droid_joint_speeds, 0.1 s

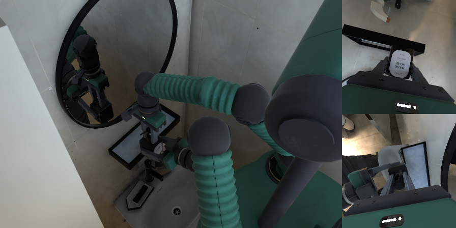R joints -54 33 -45 90 25 67 95, 495 -22 1332, 1 1 -100, 100 -4 1, 28. L joints -35 33 15 136 -126 64 164, 494 -23 1278, 91 0 -42, 0 100 1, 65. Torso joints 940. Base. Camera 53 422 2218, 39 -50 -77, -78 -62 0

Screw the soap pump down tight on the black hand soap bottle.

[0.05, -0.01, 0.08, 0.03, -0.03, -0.06, 1.93, 1.00, -0.01, 0.06, -0.01, -0.01, -0.03, 0.03, 0.04, 0.50, 0.016, 0.000, 0.000, 0.00]
